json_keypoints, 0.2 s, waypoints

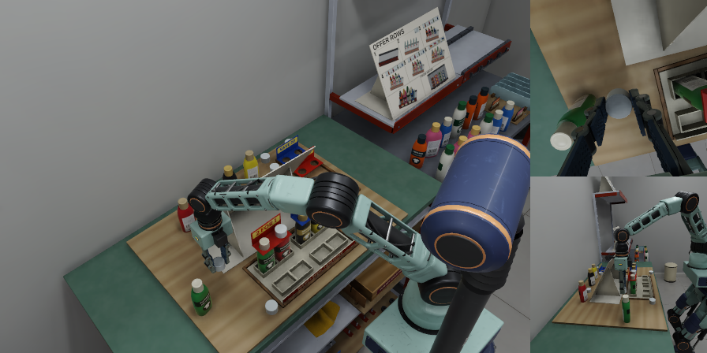R 521 310 141, 2 1 -100, -3 -100 -1, 35. Base. Camera -199 662 1239, 57 -43 -70, -65 -76 -6
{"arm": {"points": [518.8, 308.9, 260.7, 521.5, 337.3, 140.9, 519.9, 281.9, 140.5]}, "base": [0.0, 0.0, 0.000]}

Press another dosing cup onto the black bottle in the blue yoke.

{"arm": {"points": [491.9, 270.5, 289.7, 494.0, 293.6, 169.7, 492.4, 247.4, 169.7]}, "base": [-0.1, -0.1, 0.000]}
